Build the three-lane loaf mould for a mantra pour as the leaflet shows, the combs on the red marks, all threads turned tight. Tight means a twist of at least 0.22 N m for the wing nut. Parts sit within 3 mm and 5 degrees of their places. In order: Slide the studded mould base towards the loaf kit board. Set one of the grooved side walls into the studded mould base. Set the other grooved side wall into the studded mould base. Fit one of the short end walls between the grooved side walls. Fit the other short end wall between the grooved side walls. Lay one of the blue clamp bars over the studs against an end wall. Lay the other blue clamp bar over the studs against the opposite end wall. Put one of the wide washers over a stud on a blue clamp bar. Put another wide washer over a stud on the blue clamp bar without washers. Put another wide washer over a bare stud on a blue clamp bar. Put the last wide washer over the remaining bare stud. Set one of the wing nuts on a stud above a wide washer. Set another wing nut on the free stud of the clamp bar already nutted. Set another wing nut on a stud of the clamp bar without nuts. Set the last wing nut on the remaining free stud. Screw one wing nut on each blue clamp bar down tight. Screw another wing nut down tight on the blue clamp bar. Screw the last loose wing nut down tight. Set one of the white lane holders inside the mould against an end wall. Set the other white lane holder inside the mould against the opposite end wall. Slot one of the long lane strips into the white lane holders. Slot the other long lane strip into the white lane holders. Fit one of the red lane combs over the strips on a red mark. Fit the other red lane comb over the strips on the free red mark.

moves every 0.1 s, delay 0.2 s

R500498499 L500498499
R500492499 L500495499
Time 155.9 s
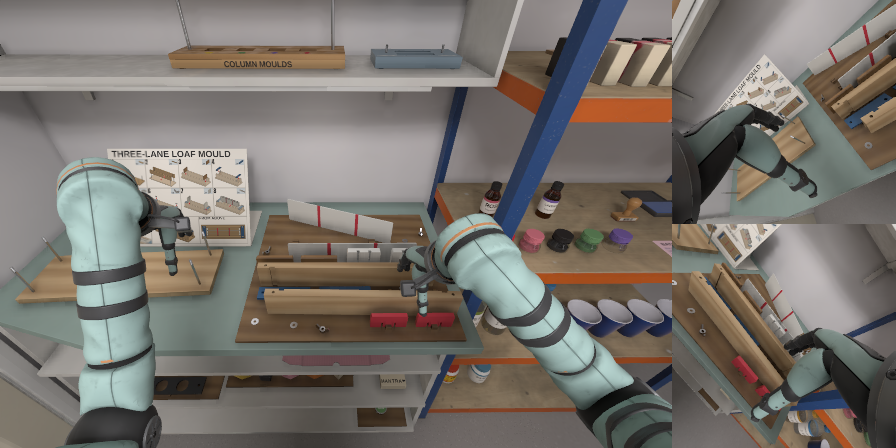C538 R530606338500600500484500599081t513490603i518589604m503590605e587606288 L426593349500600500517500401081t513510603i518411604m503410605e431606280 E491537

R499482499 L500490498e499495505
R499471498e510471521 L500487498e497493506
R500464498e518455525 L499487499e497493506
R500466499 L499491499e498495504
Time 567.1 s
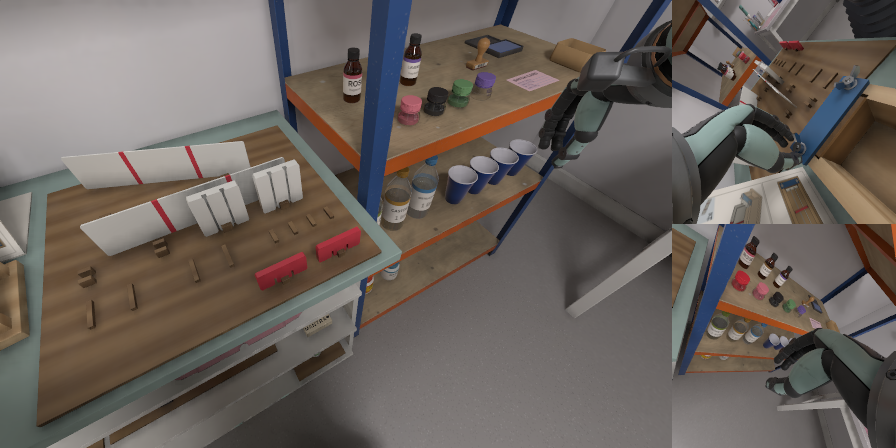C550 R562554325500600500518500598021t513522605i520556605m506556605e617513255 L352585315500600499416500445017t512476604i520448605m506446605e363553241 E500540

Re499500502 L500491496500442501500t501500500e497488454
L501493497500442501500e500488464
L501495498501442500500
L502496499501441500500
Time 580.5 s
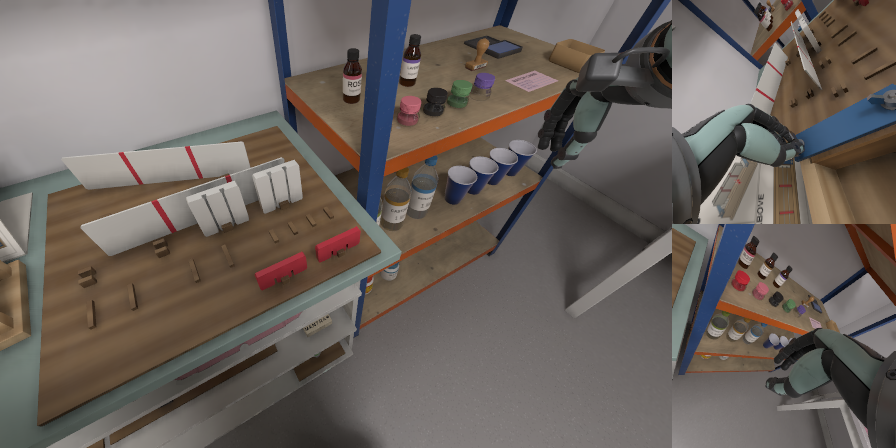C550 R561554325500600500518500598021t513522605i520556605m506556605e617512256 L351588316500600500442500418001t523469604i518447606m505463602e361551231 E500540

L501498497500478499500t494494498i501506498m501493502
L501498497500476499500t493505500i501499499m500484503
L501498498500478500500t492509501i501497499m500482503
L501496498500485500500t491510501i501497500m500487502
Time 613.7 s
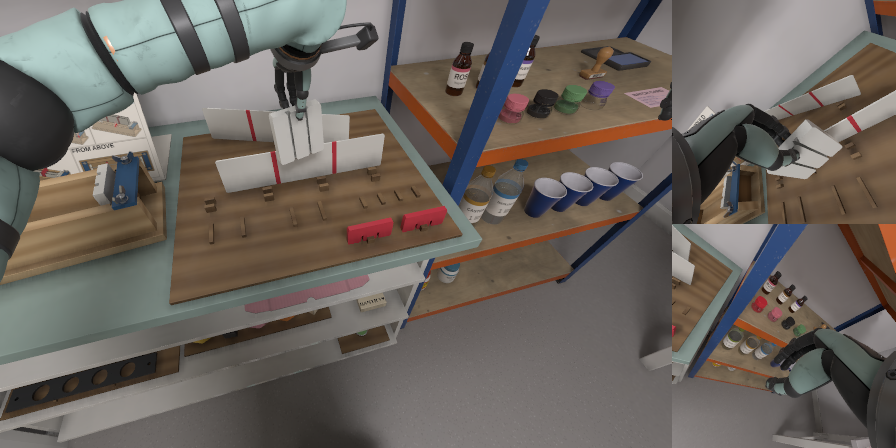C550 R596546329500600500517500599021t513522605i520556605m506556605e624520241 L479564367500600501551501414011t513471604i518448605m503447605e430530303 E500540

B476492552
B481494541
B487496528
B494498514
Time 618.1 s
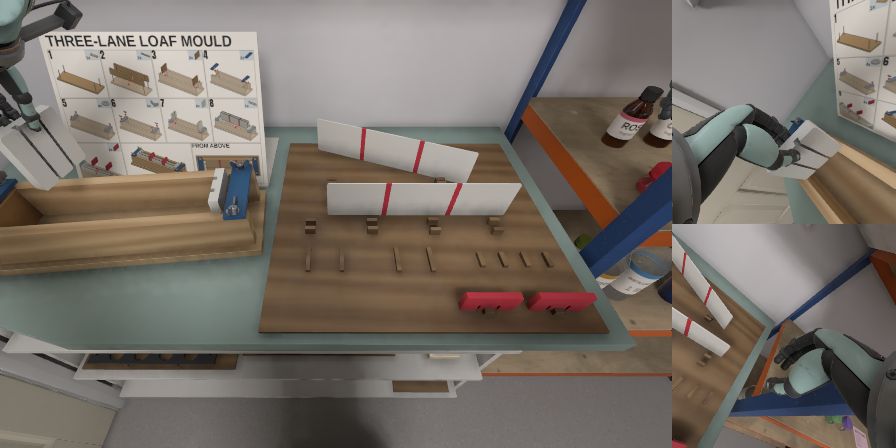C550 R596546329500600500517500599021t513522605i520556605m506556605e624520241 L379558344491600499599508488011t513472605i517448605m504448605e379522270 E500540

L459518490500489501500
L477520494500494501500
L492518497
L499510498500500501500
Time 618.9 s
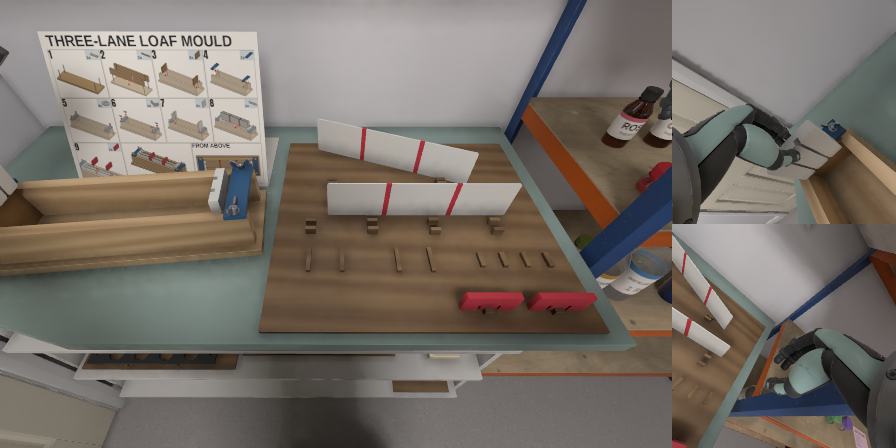C550 R596546329500600500517500599021t513522605i520556605m506556605e624520241 L357568339489599497599511509011t513472605i517448605m504448605e375527267 E500540

hold
hold
L501498500
L502498500
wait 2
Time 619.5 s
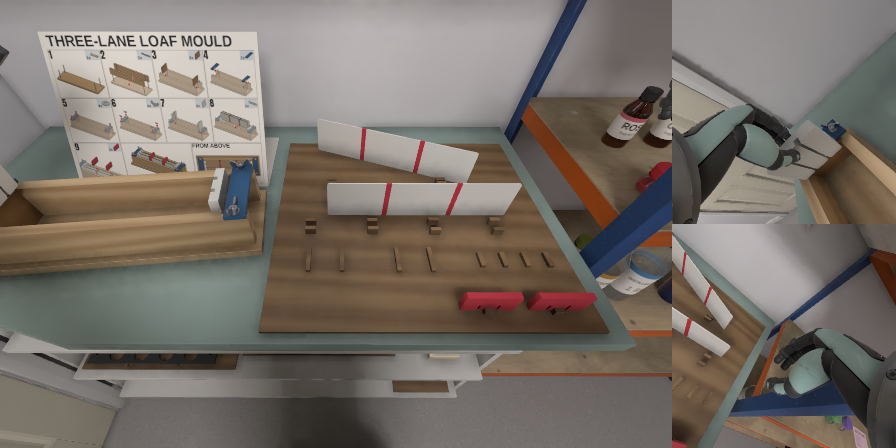C550 R596546329500600500517500599021t513522605i520556605m506556605e624520241 L357568339489599497599511509011t513472605i517448605m504448605e376527267 E500540

hold
L500502499501500499500
L499507499501501498500
L499507499t500488496i500507498m500504498
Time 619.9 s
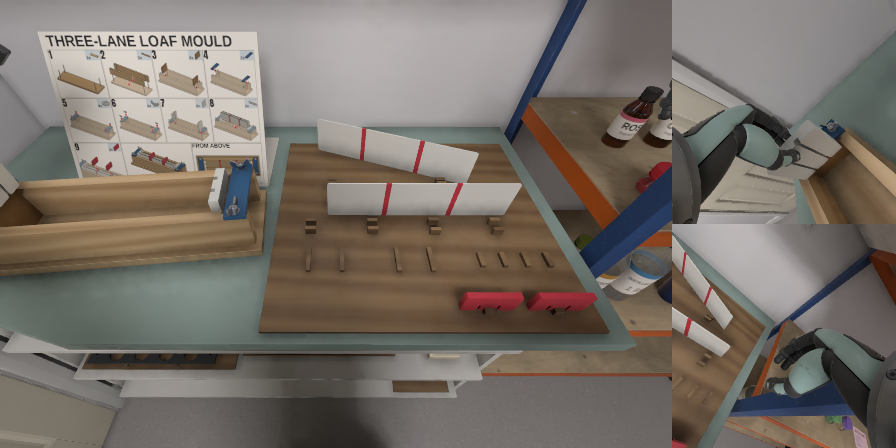C550 R596546329500600500517500599021t513522605i520556605m506556605e624520241 L357568339490599497599511508011t513472605i517448605m504448605e376527267 E500540

L500506499
L501505499
L501504499
L500502498
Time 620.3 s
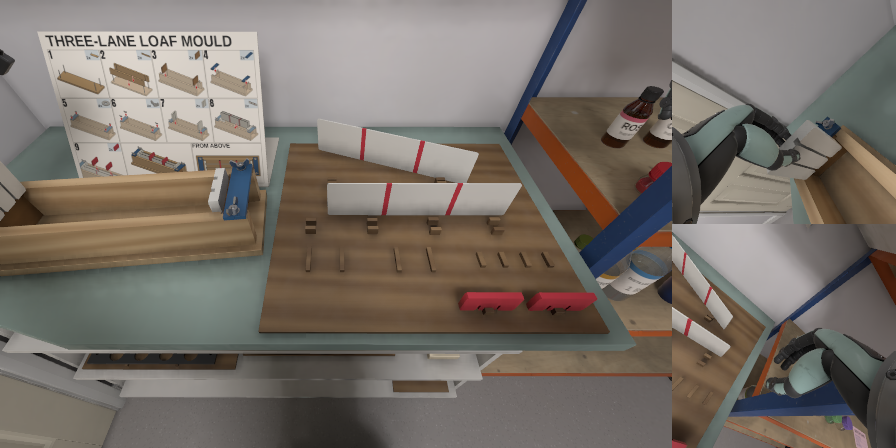C550 R596546329500600500517500599021t513522605i520556605m506556605e625520241 L357571339491600498599509508012t513472605i518448605m504448605e375528267 E500540

hold
hold
hold
L501507499
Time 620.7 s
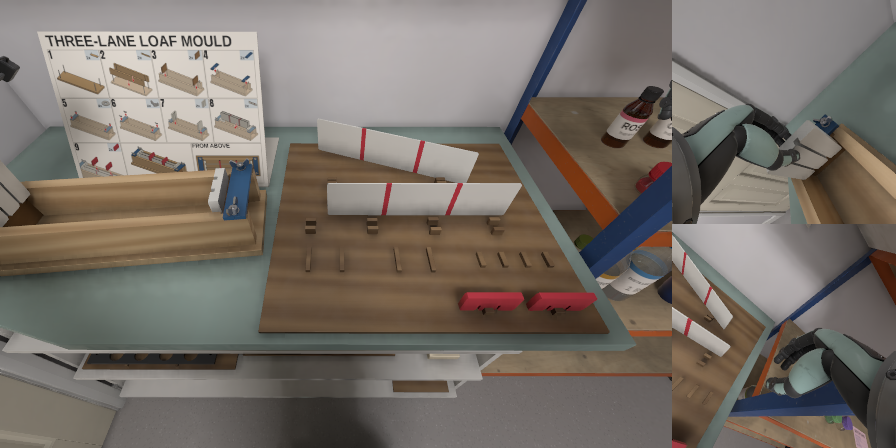C550 R596546329500600500517500599021t513522605i520556605m506556605e624520241 L357573339491600498599509508012t513472605i518448605m504448605e375528267 E500540

L501518499501499500500
L500523499
L500524498501499500500
L499519498
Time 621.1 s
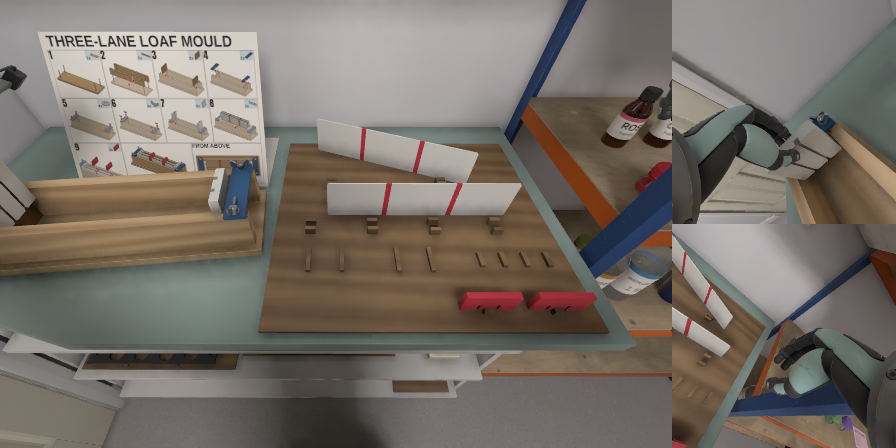C550 R596546329500600500517500599021t513522605i520556605m506556605e624520241 L357578339491600498599509508012t513472605i518448605m504448605e375530267 E500540

L498512498
L497508498
L497505499
L498502499
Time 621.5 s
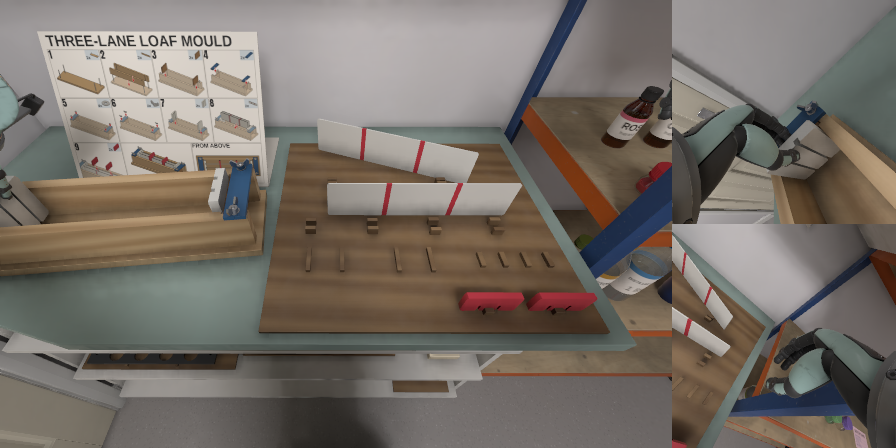C550 R596546329500600500517500599021t513522605i520556605m506556605e625520241 L356587339491600499599509509012t513472605i518448605m504448605e374533268 E500540

hold
hold
hold
Lt500494498i500504499m500502499
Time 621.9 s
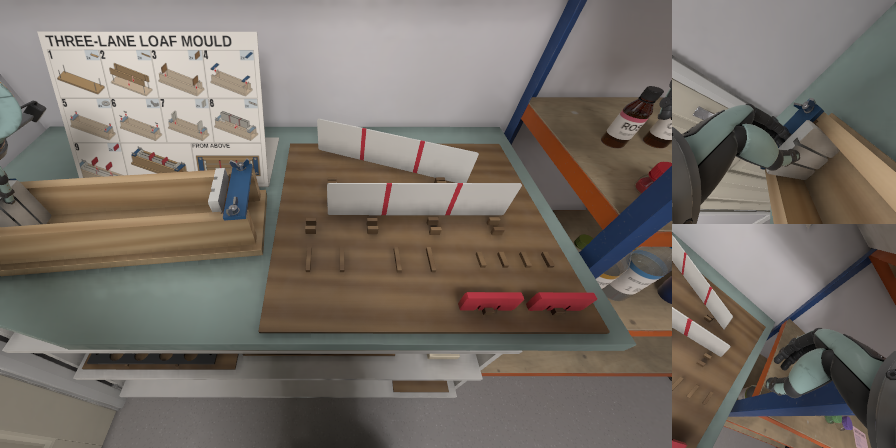C550 R596546329500600500517500599021t513522605i520556605m506556605e624520241 L355589339491600499599509509012t513473605i518448605m504448605e374534268 E500540

Lt500499500i500501500m500501500
Lt500501500i500499500m500499500
Lt500501500i500498500m500498500
Lt500502500i500497500m500497500
Lt500503500i500497500m500497500
Lt500508500i500493500m500493500
Lm500495500
hold
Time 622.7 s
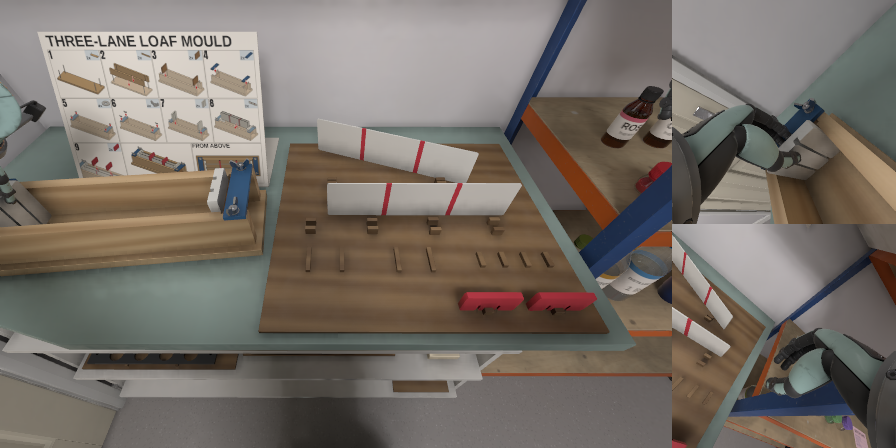C550 R596546329500600500517500599021t513522605i520556605m506556605e624520241 L355589339491600499599509509019t513476605i518444606m504444605e374534268 E500540

hold
hold
hold
L501493499
L503482499
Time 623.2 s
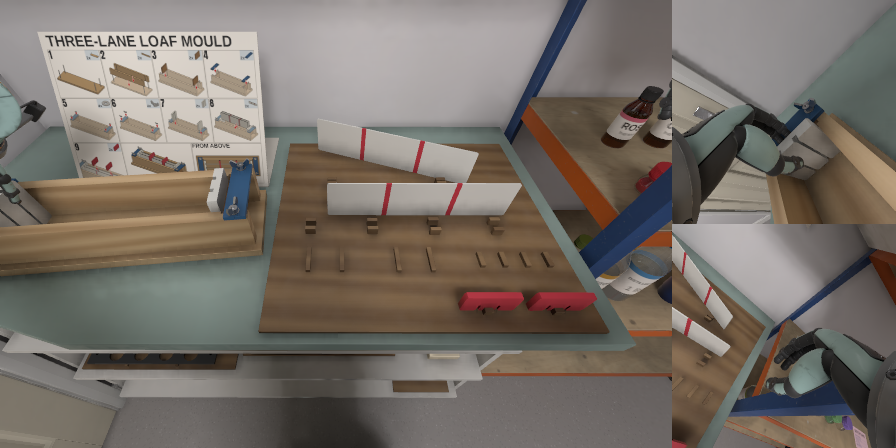C550 R596546329500600500517500599021t513522605i520556605m506556605e624520241 L355589339491600499599509509030t513482605i518439606m504440605e374534268 E500540

L515475500500504500500t500497500i500503500m500502500
L535477501500510500500t500493499i500504500
L551484502500514500500t500496500i500503500m500502500
L560492504500516500500t500497500i500502500
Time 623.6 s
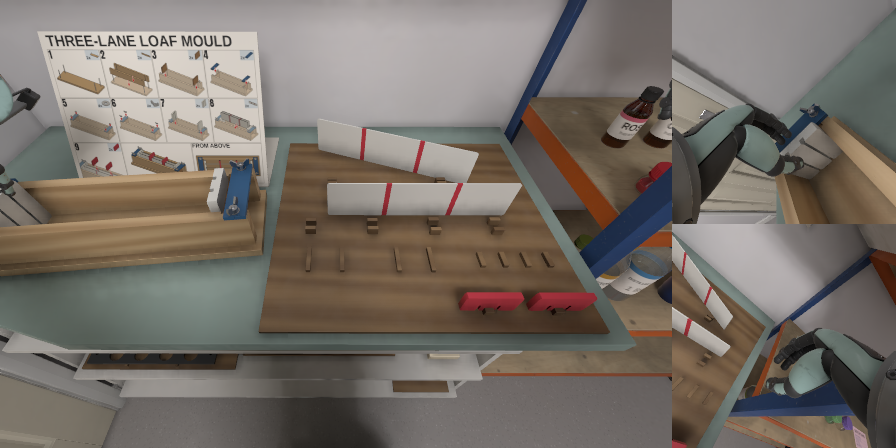C550 R596546329500600500517500599021t513522605i520556605m506556605e625520241 L360582340491600499599509505028t513481605i518440606m504441605e374530267 E500540

L565497505500518499500t500494499i500504499m500502500
L566499505500518499500t500499500i500502500m500501500
L566499504499518499500t500495499i500504499m500502499
L566498504499518499500t500503500i499500500m500502500
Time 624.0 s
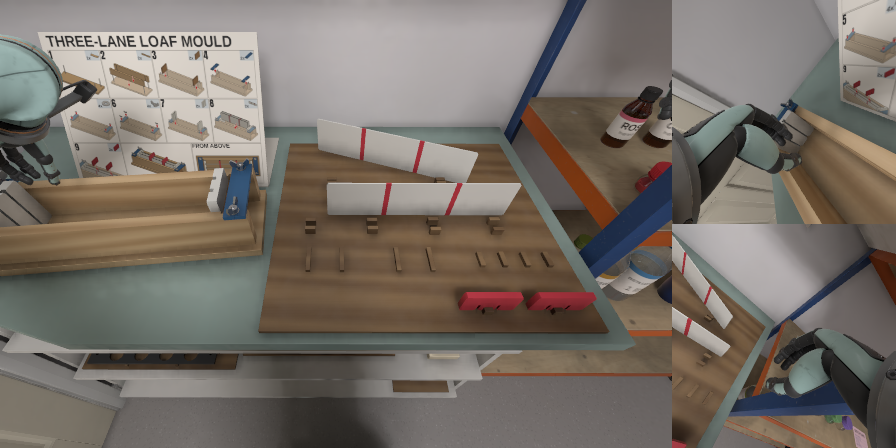C550 R596546329500600500517500599021t513522605i520556605m506556605e624520241 L383579342491600502598509483021t513476605i518443605m504442605e376529270 E500540

L566499504500518499500i500499500
L565499504500518499500
L565499503500518499500
L565499504500518499500
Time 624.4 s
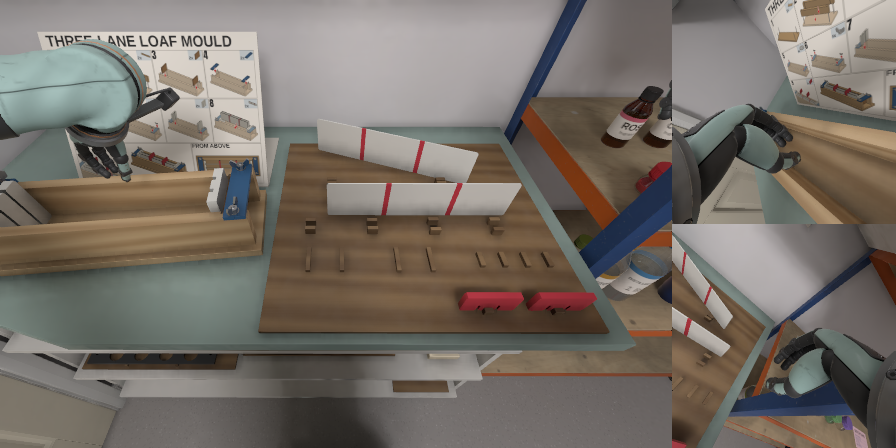C550 R596546329500600500517500599021t513522605i520556605m506556605e624520241 L416579344492600504588509454019t513476604i518445605m504444605e387527282 E500540

L564499504500518499500
L565498504500518499500
L565498504500518499500
L564499504500519499500e538512521
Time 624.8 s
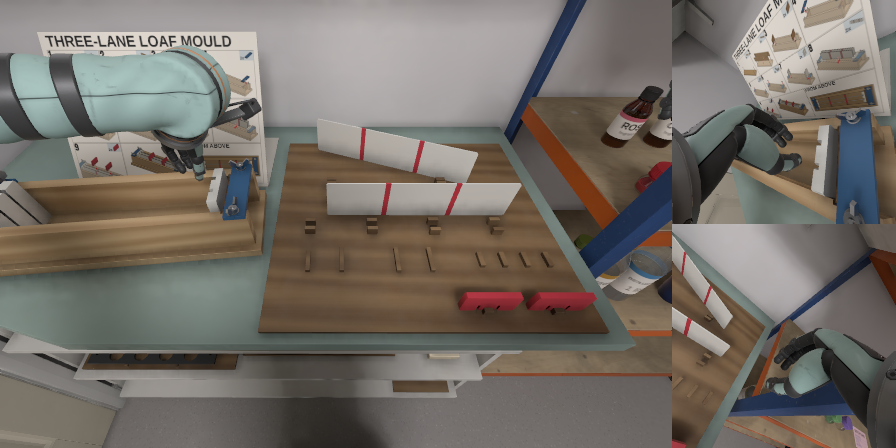C550 R596546329500600500517500599021t513522605i520556605m506556605e624520241 L441579346493600505574509434020t513477604i518444605m504445605e397527290 E500540

L564499504500519499500e539516519
L564499504500518499500
L564499504500518499500
L564499504500518499500
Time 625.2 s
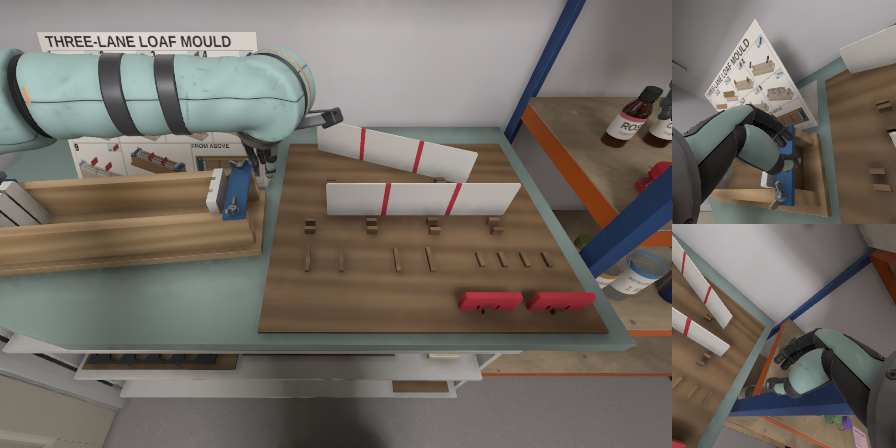C550 R596547329500600500517500599021t513522605i520556605m506556605e624520241 L474579349495600506550508414020t513477604i518444605m504445605e419532301 E500540

L564498504501518499500
L563498505501519499500
L563499505500519499500
L563499505500518498500
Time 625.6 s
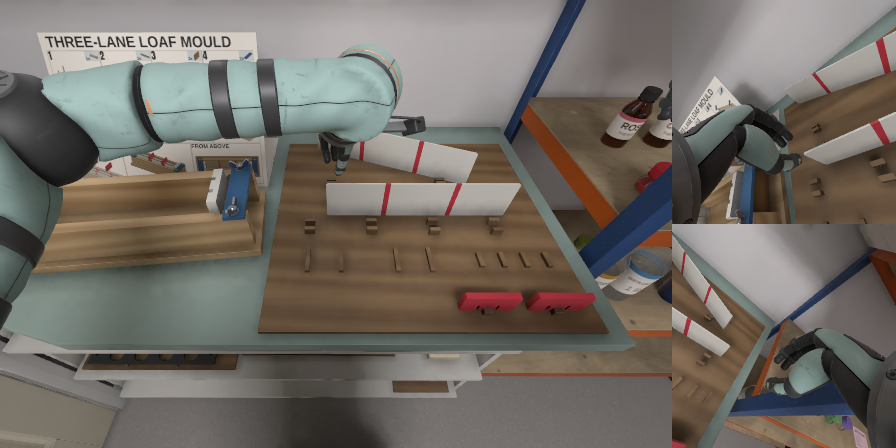C550 R596547329500600500517500599021t513522605i520556605m506556605e624520241 L503579351497600507525507403020t513477604i518444605m504445605e440537304 E500540

L558503504501517498500
L548512503501514499500
L532518503501510499500
L514520502
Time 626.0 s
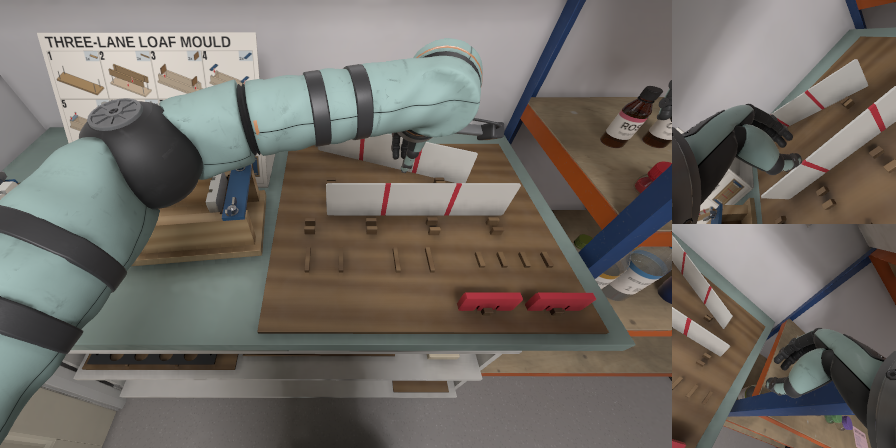C550 R595547329500600500517500599021t513522605i520556605m506556605e624520241 L527580353499600506502506400020t513477604i518444605m504445605e456541302 E500540

L502515501
L498506500501501499500
L498500499
hold
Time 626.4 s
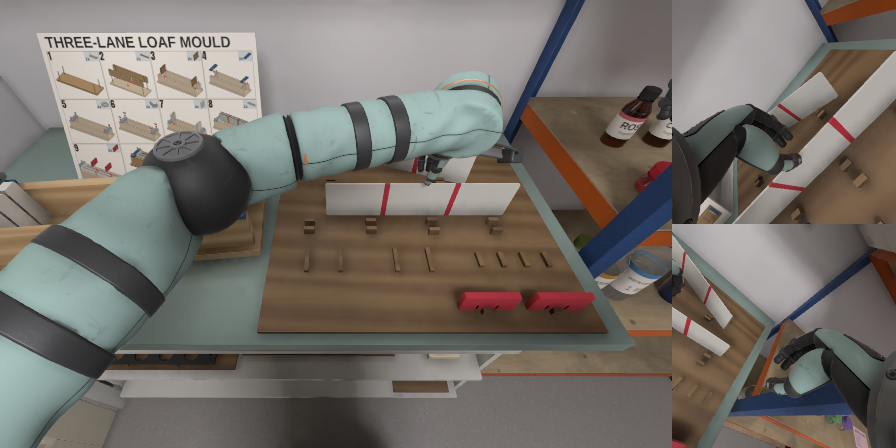C550 R595547329500600500517500599021t513522605i520556605m506556605e623520241 L536588354500600506493506400020t513477604i518444605m504445605e464546300 E500540

hold
hold
hold
L497498499
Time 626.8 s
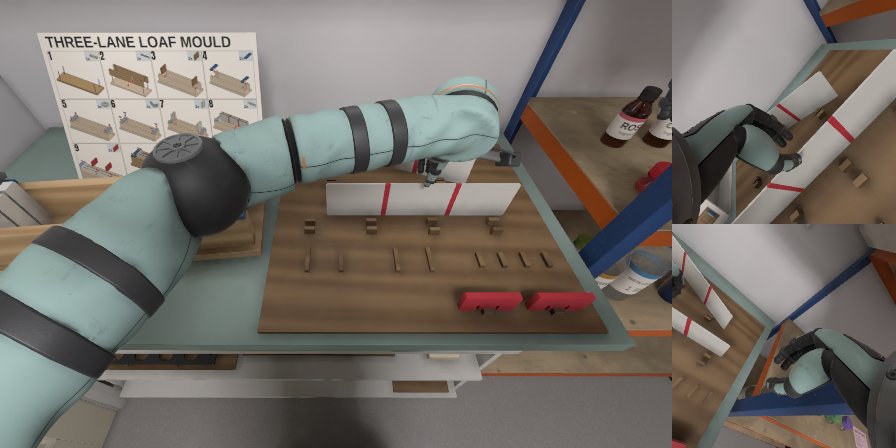C550 R595547329500600500517500599021t513522605i520556605m506556605e624520241 L536588354501600507492507401020t513477604i518444605m504445605e463547300 E500540

L496498499
hold
hold
hold
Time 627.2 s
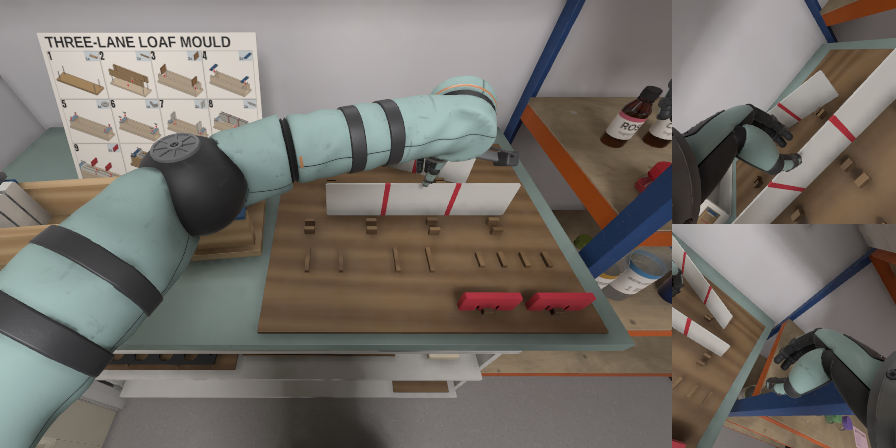C550 R595547329500600500517500599021t513522605i520556605m506556605e624520241 L536588354501600507492507401020t513477604i518444605m504445605e463547300 E500540

L499506498500499500500
L499513498
L499514498
L498511498
L498506498
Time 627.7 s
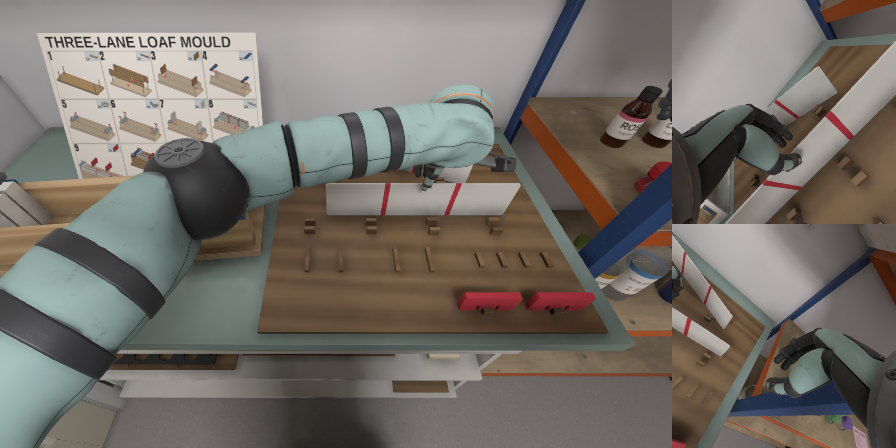C550 R595547329500600500517500599021t513522605i520556605m506556605e624520241 L536592354500600507493507400020t513477604i518444605m504445605e463549300 E500540

hold
hold
Lt500498500i500502500m500503500
Lt500496500i500504500m500505500
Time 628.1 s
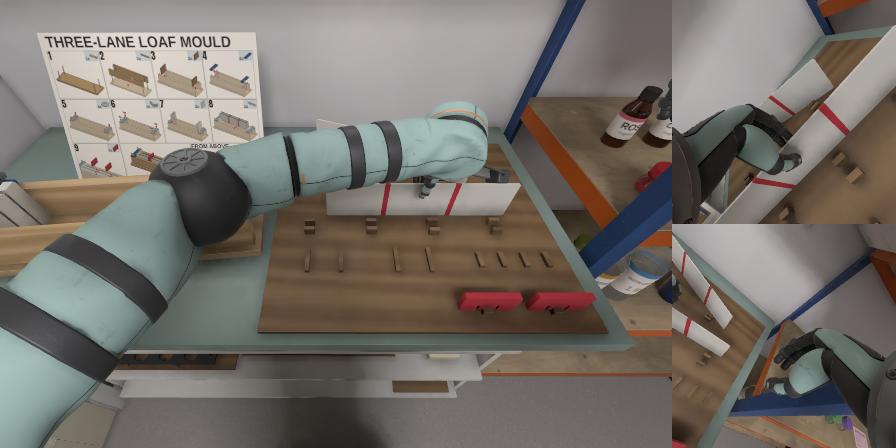C550 R595547329500600500517500599021t513522605i520556605m506556605e624520241 L536595354500600507493507400020t513477604i518444605m504445605e463551300 E500540

Li500504500m500505500
Lt500496500i500505500m500505500
Lt500497500i500505500m500505500
Lt500497500i500505500m500505500
Lt500497500i500505500m500505500
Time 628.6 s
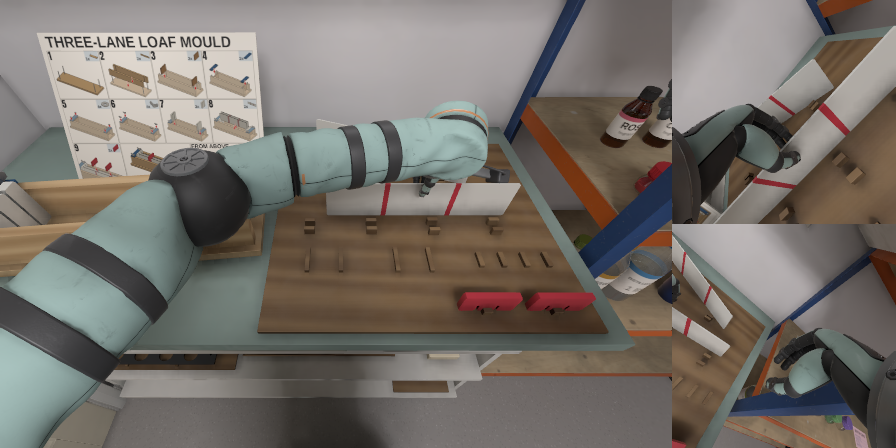C550 R595547329500600500517500599021t513522605i520556605m506556605e624520241 L536595354500600507493507400012t513474604i518448605m504450605e463550300 E500540

Lt500496500i500505500m500505500
Li500505500
Lt500496501i500504500
Lt500494498i499505498m500503498
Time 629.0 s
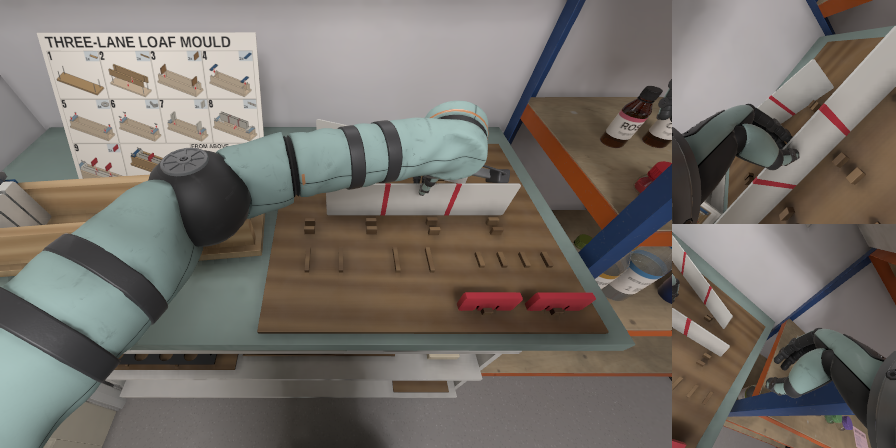C550 R595547329500600500517500599021t513522605i520556605m506556605e624520241 L536595354500600507493507400002t513470604i518455606m504456606e463550300 E500540

Lt502479490i498513493m500507495
Lt504467480i498521487m501512492
Lt505465478i499523486m501512493
Li501524486m502513493
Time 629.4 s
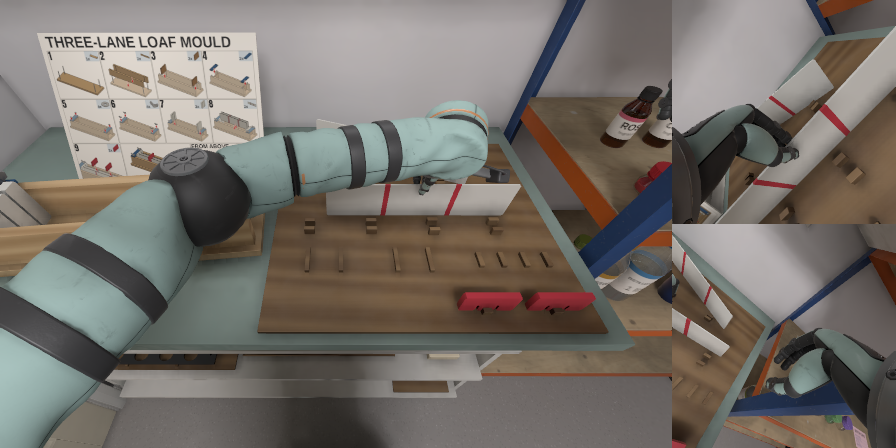C550 R595547329500600500517500599021t513522605i520556605m506556605e624520241 L535595354500600507493507400000t513468604i515457605m503458605e463551300 E500540

L499494499i499525485
L499489499t504468480
L499488498
L499488498
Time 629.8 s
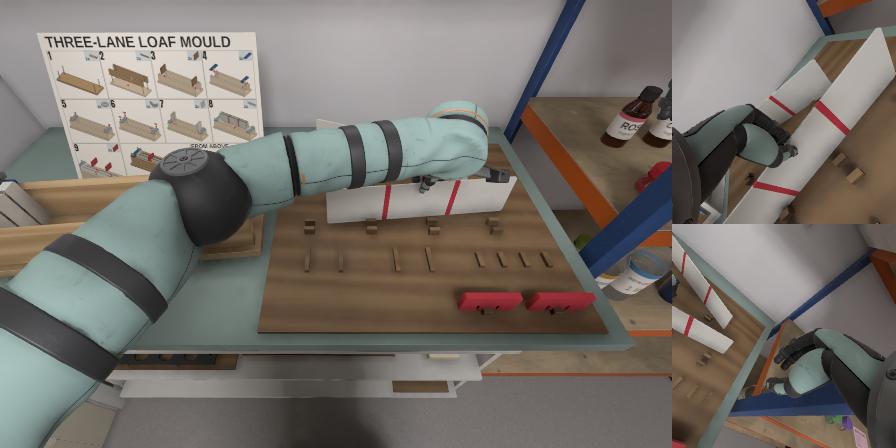C550 R595547329500600500517500599021t513522605i520556605m506556605e624520241 L536595354500600507493507400000t514466603i517456605m503458605e463550300 E500540

L499486499
L498485499
L498490498
L499496498
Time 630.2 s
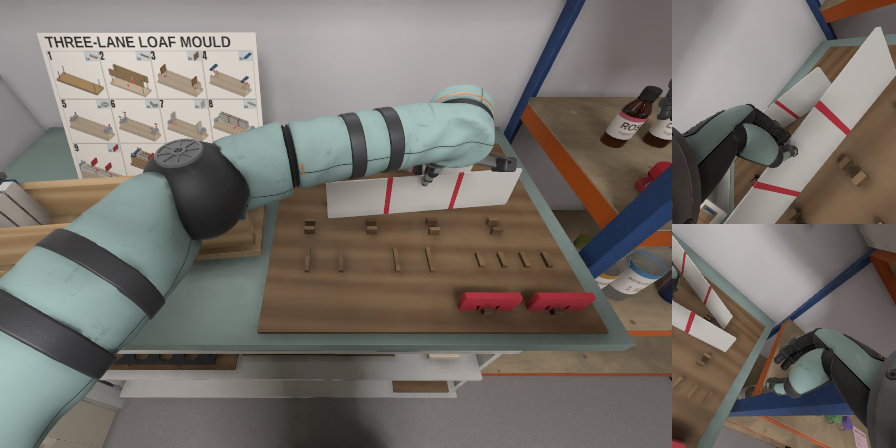C550 R595547329500600500517500599021t513522605i520556605m506556605e624520241 L536589354500600507493507400000t514466603i518457605m502459605e463547300 E500540

hold
hold
L499488498
L498476498
L495466499
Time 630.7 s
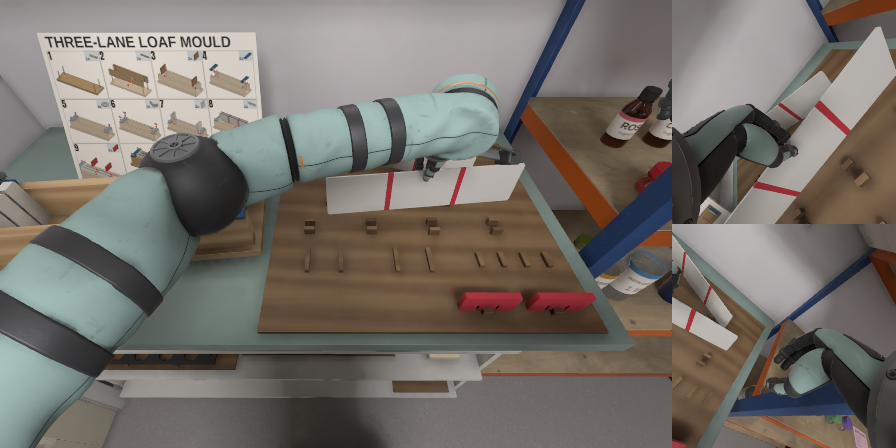C550 R595547329500600500517500599021t513522605i520556605m506556605e624520241 L536587354500600507493507400000t514466603i518457605m502459605e463546300 E500540

L490459498t502468480e496477501
L480456498
L470456497501500501500
L459465497
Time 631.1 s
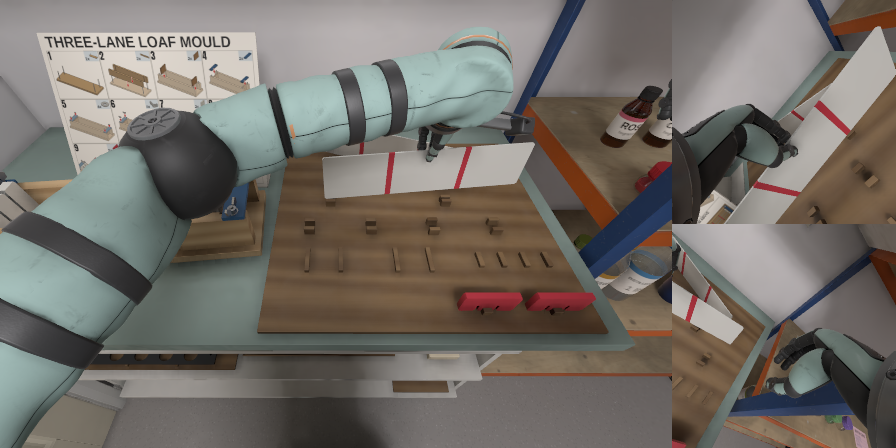C550 R595547329500600500517500599021t513522605i520556605m506556605e624520241 L533572354500600507493507401000t514466603i518457605m502459605e459537301 E500540

L451476497501500501500
L447487496
L445494496500500501500
L445498496500500502500
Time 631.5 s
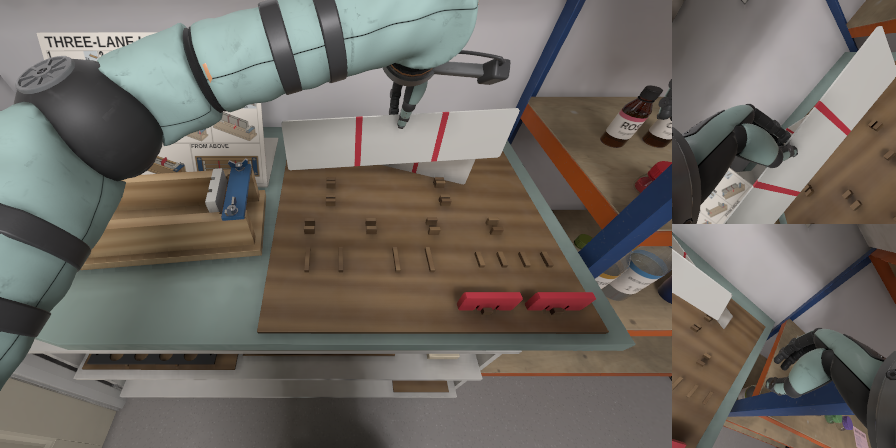C550 R595547329500600500517500599021t513522605i520556605m506556605e624520241 L517560353500600509493509401000t514466603i518457605m502458605e445532303 E500540

L445499496
L444499496500500501500
L444499497501500501500
L444499497501499502500
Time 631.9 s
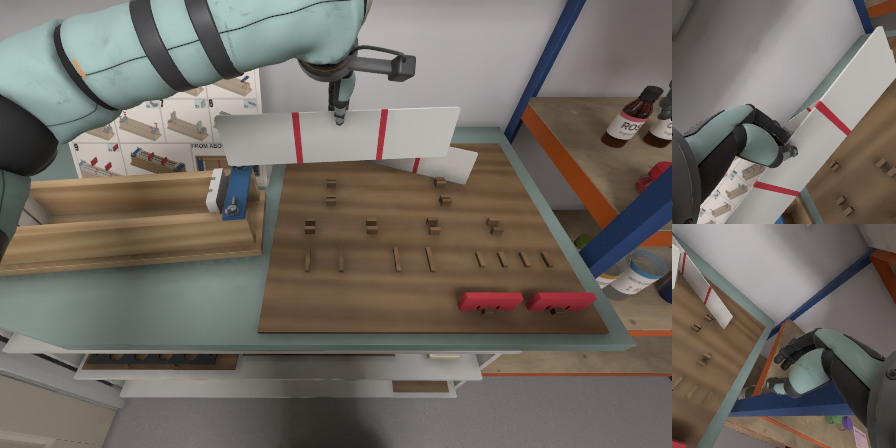C550 R596547329500600500517500599021t513522605i520556605m506556605e624520241 L491559351498599510492510401000t514466603i518457605m502458605e417533301 E500540

L445499496
L445499496500500501500
L445500497500500501500
L444499497501500502500
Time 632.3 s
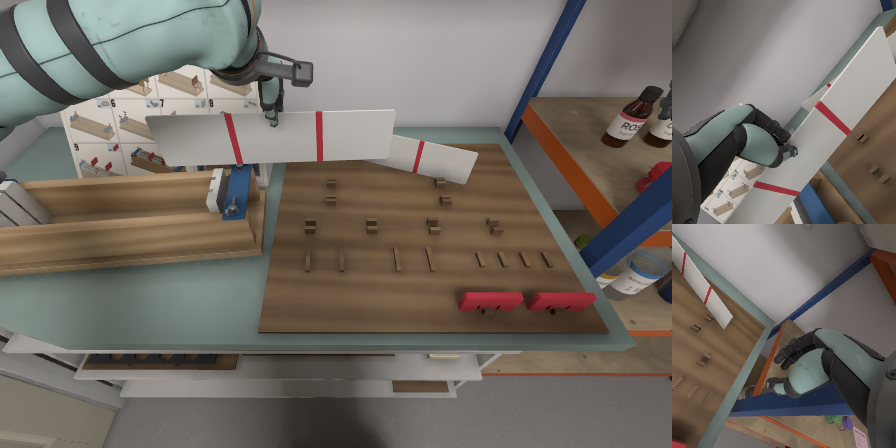C550 R596547329500600500517500599021t513522605i520556605m506556605e624520241 L467558350497599512492511401000t514466603i518457605m502458605e397535292 E500540

L445498496
L445499496t501468480m502513492
L446499496501500501500
L446498496501500502500
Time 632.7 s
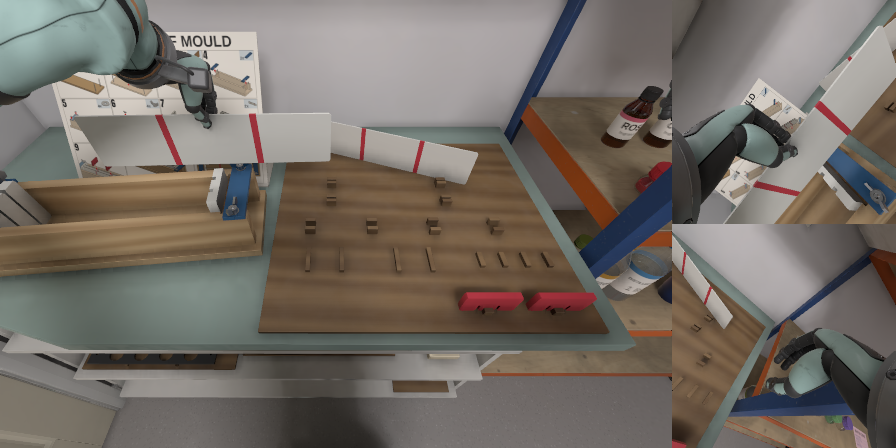C550 R596546329500600500517500599021t513522605i520556605m506556605e624520241 L446559349495599513492512401000t514466603i518457605m502458605e384536282 E500540

L446498496
L446499497501499501500
L448499497501499501500
L455499496501500502500
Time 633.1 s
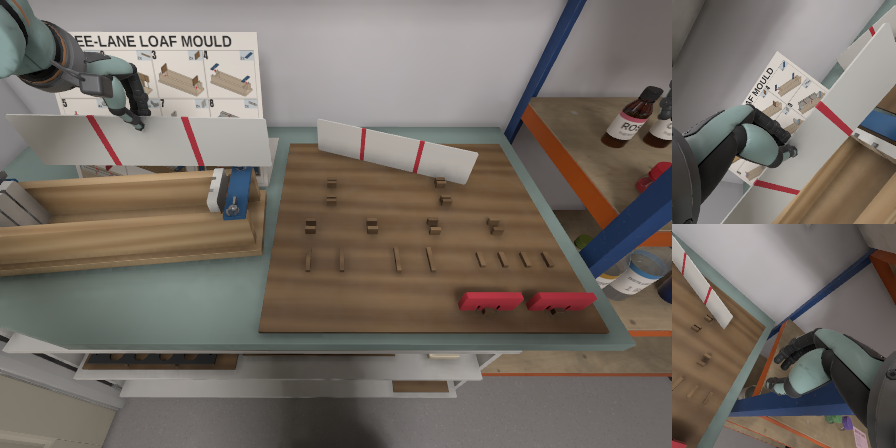C550 R596546329500600500517500599021t513522605i520556605m506556605e624520241 L419559348493599514492513401000t513466603i518457605m504458605e371536263 E500540

L463501497
L477506498
L490510498
L497507499
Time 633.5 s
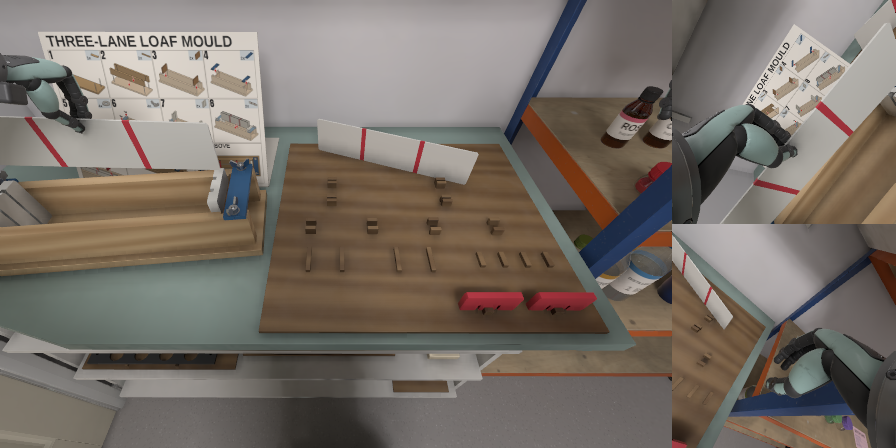C550 R596546329500600500517500599021t513522605i520556605m506556605e625520241 L402559347492598515491515401000t513466603i518457605m504458605e368534254 E500540

hold
hold
hold
hold
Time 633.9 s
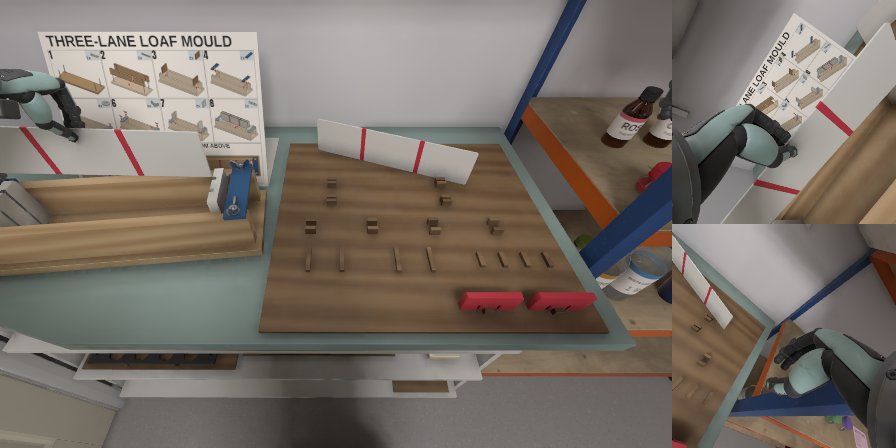C550 R596546329500600500517500599021t513522605i520556605m506556605e624520241 L399563347492598515491514401000t513466603i518457605m504458605e367534252 E500540

hold
hold
L501498499
hold
L501498498
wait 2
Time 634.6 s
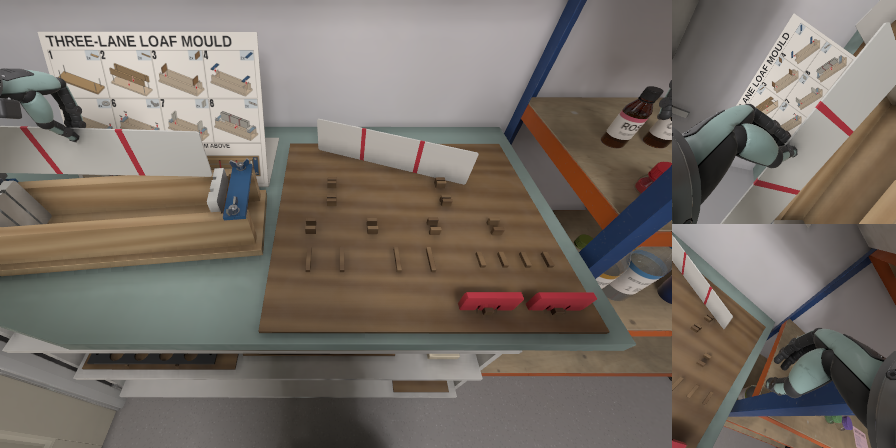C550 R596546329500600500517500599021t513522605i520556605m506556605e624520241 L399563347491598515492514401000t513466603i518457605m504458605e367534253 E500540

L500499499501498500500
L500500499501496501500
L501501499501496501500
L501500499501497501500
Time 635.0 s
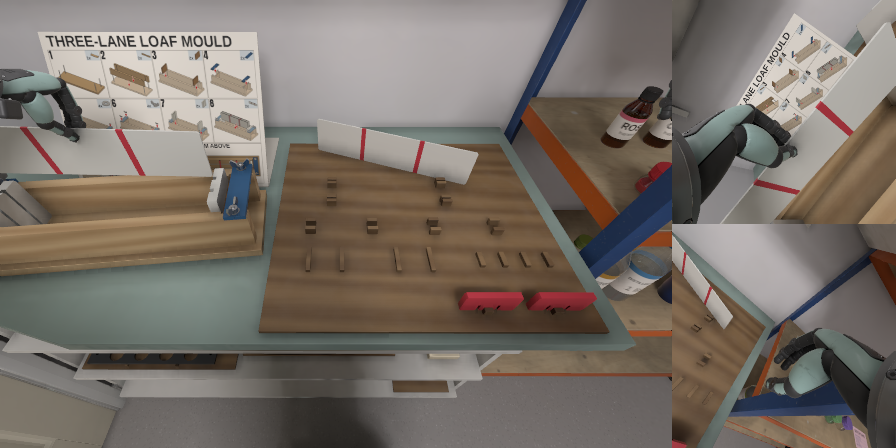C550 R596546329500600500517500599021t513522605i520556605m506556605e624520241 L399563347491598516494515401000t513466603i518457605m504458605e367534253 E500540

hold
hold
L498502500
L496505501
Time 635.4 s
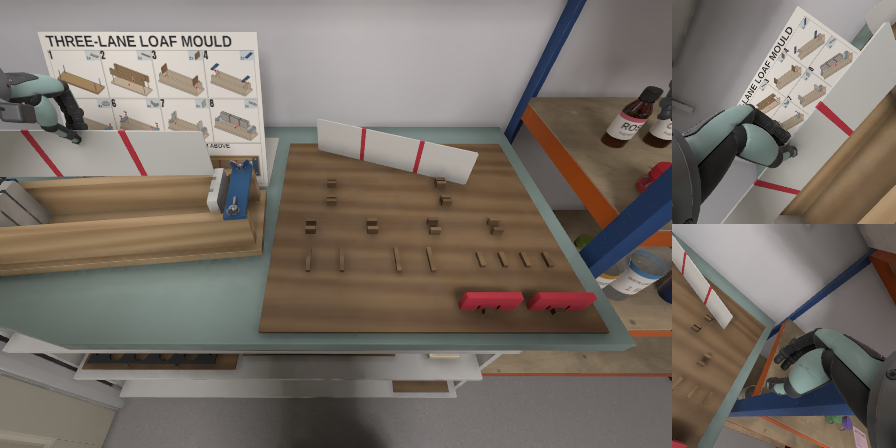C550 R596546329500600500517500599021t513522605i520556605m506556605e624520241 L400564347489598516497516401000t513466603i518457605m504458605e367535253 E500540

L497505500
L499505499
L500505499
L501504499
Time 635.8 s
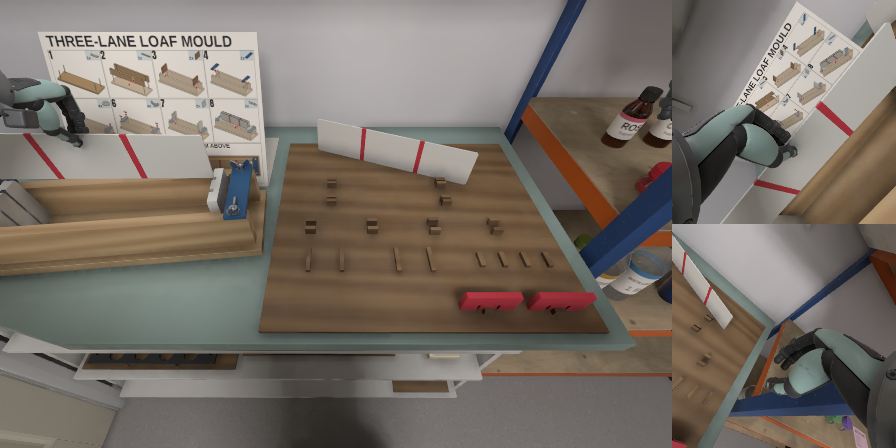C550 R596546329500600500517500599021t513522605i520556605m506556605e624520241 L399566348489598516497516401000t513466603i518457605m504458605e367535253 E500540

L501502499
hold
hold
L500498498
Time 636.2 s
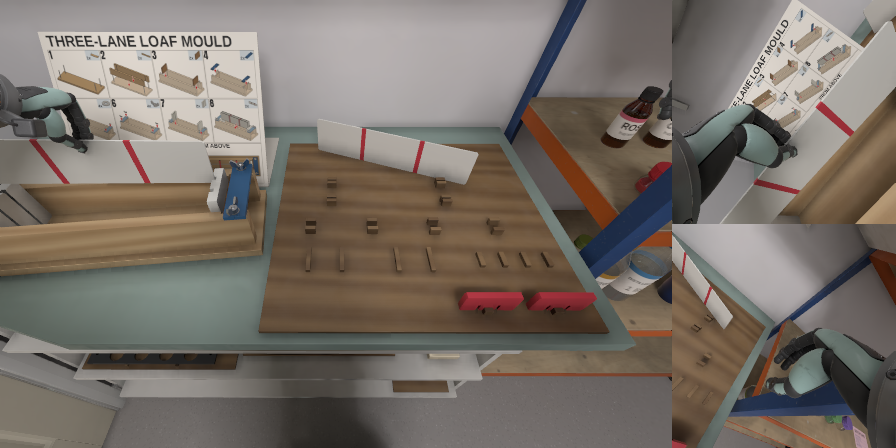C550 R596546329500600500517500599021t513522605i520556605m506556605e624520241 L399568348489598516497516401000t513466603i518457605m504458605e367536253 E500540

hold
L500499498501499499500
L501499498
L501500497500499499500
L501500497500499499500
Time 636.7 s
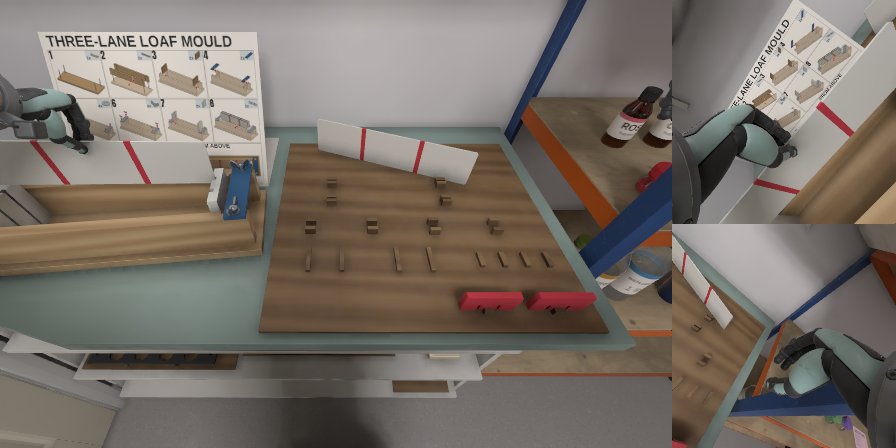C550 R596546329500600500517500599021t513522605i520556605m506556605e624520241 L399569348490598517498517401000t513466603i518457605m504458605e366536252 E500540

hold
hold
L501499499500500499500
L501500499501500498500
L500501499501500498500t501468481i498524486m501514491
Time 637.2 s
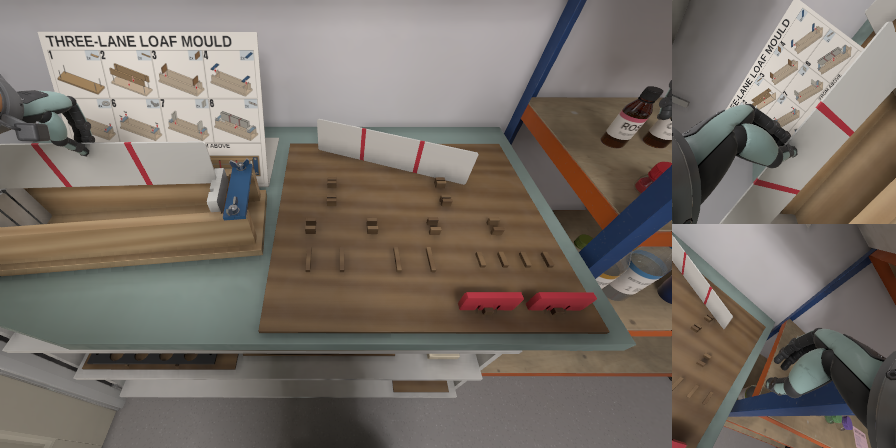C550 R596546329500600500517500599021t513522605i520556605m506556605e624520241 L399569347491598517499517401000t513466603i518457605m504458605e366536252 E500540

L499501498500500498500
L499502498500500498500
L499502499
L499502499500500499500
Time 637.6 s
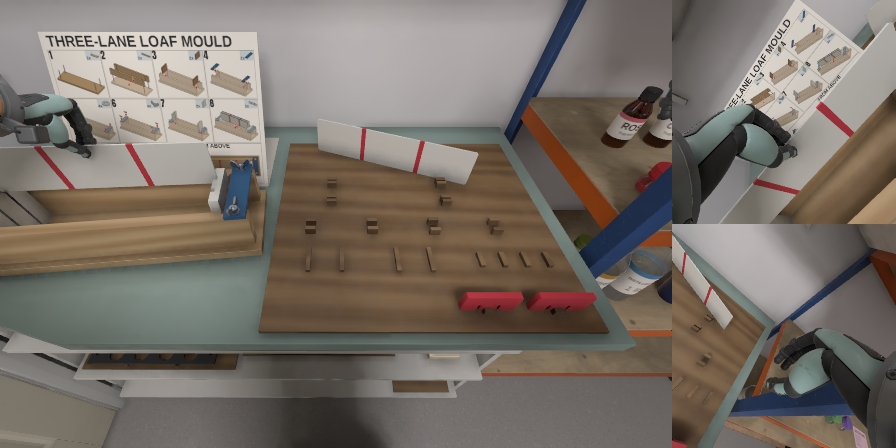C550 R596546329500600500517500599021t513522605i520556605m506556605e624520241 L399570347493598517499517401000t513466603i517457605m504458605e366536251 E500540

L499502499500500498500
hold
hold
hold
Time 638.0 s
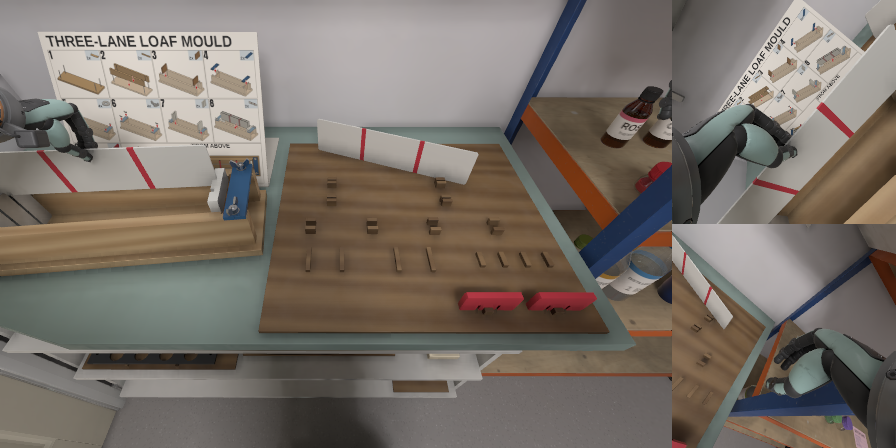C550 R596546329500600500517500599021t513522605i520556605m506556605e624520241 L399572347496598517500517401000t513466603i517457605m503458605e366536251 E500540

L500507499
L500515499
L499519499501500499500
L499519499
